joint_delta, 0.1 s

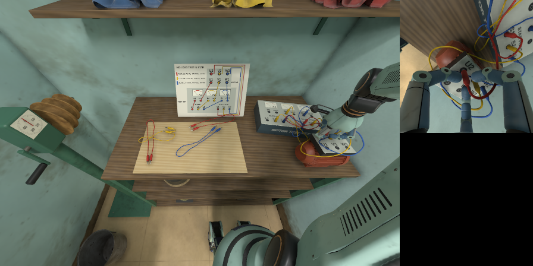R joints 37 11 105 -2 48 33, 371 -315 1074, 8 -20 -98, 36 -91 21, 20, tips 0 -18 132, 16 9 132, -16 9 132. Torso joints 279. Base. Camera 47 209 1521, 60 -1 -80, -1 -100 0

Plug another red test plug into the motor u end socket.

R500500500498499502501t500499501i500500500m500500500 B500500500
